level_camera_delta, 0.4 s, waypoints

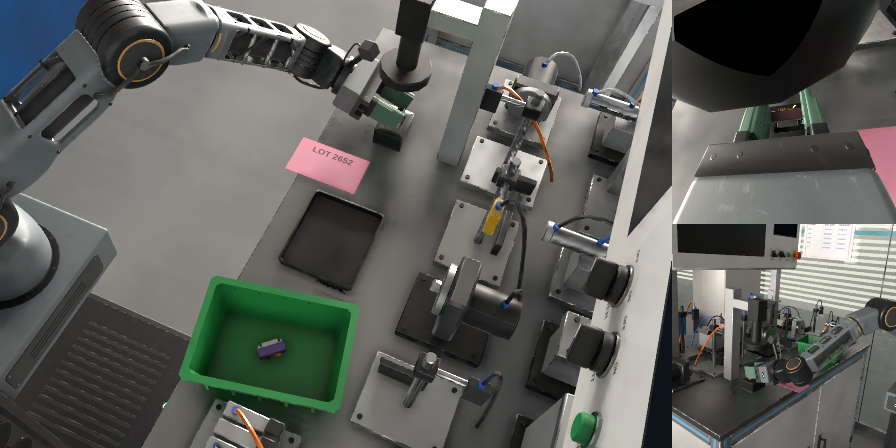R 157 831 755, 88 28 -39, -40 -1 -92, 38. Camera 1769, 5 85 53, 100 -6 0

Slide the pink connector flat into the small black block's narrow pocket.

R499508500500500500490
